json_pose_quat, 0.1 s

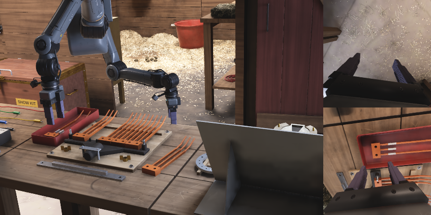R -127 -562 948, 0 0 -100, 44 90 0, 60. L 384 -72 699, 0 0 -100, 0 100 0, 94. Base. Camera 143 -2182 1561, 8 93 -35, 99 -11 -6
{"right": {"position": [-0.127, -0.562, 0.948], "rotation": [0.001, 0.228, 0.974, 0.000], "gripper": 0.060}, "left": {"position": [0.384, -0.072, 0.699], "rotation": [0.000, 0.000, 1.000, 0.000], "gripper": 0.094}, "base": [0.000, 0.000, 0.000]}

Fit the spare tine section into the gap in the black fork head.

{"right": {"position": [-0.082, -0.587, 0.951], "rotation": [0.001, 0.156, 0.988, 0.000]}, "left": {"position": [0.385, -0.072, 0.699]}}
